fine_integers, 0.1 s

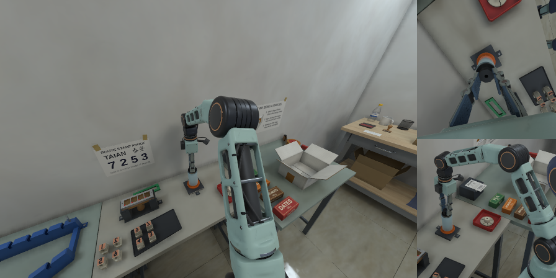R 599 -13 1014, 1 2 -100, -99 12 0, 32. Base. Camera 4 105 1541, 81 -30 -50, -34 -94 0
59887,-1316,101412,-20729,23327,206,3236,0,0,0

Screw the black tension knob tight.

59808,-1597,101313,-14085,28080,229,0,-4,-2,-1
